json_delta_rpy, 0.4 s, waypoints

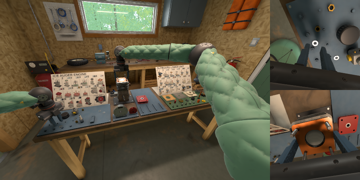R 859 -99 216, 1 1 -100, -1 -100 -1, 91. L 661 353 46, 0 0 -100, 86 -51 0, 28. Base. Camera 150 -21 518, 83 -23 -50, -26 -97 0

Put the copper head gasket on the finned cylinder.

{"right": {"position": {"x": 0.0, "y": 0.3, "z": -0.5}, "grip": 0.97}, "left": {"position": {"x": 0.3, "y": -0.1, "z": -0.3}}}
